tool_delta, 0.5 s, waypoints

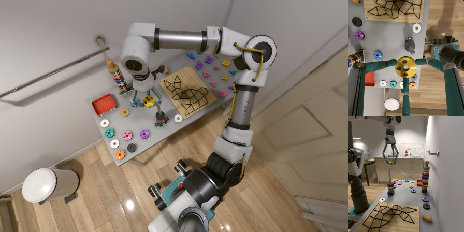R -113 664 328, -1 100 0, 9 0 -100, 48, tips 0 -30 199, 27 15 199, -26 15 199. Camera 1722, 0 93 36, 100 0 0

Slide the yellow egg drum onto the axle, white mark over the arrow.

R536501505500501513484t500510498i487492497m514492496
